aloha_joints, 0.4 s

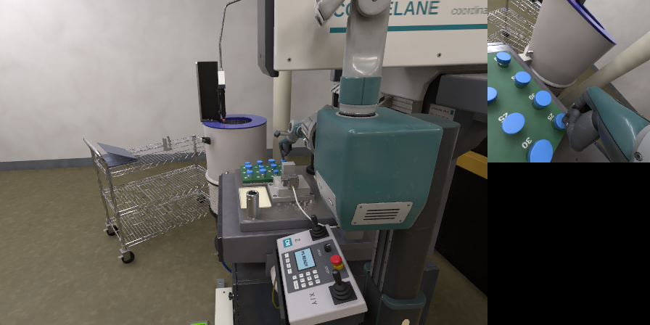R joints -33 59 81 33 50 -52 -15, 40 -887 73, 0 -2 -100, 30 -95 2, 0, tips 21 44 80, 18 43 123, 6 43 74, -10 40 66, -22 39 60. Torso joints 789. Base. Camera 293 559 610, -2 -93 -36, -100 3 -3
[-0.581, 1.036, 1.409, 0.582, 0.878, -0.908, -0.266, 0.00, 0.021, 0.044, 0.080, 0.018, 0.043, 0.123, 0.006, 0.043, 0.074, -0.010, 0.040, 0.066, -0.022, 0.039, 0.060, 0.789, 0.000, 0.000, 0.000]

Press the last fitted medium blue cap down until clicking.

[-0.586, 1.025, 1.406, 0.594, 0.872, -0.922, -0.252, 0.00, 0.022, 0.045, 0.081, 0.016, 0.054, 0.125, 0.006, 0.043, 0.075, -0.010, 0.040, 0.066, -0.022, 0.039, 0.060, 0.789, 0.000, 0.000, 0.000]
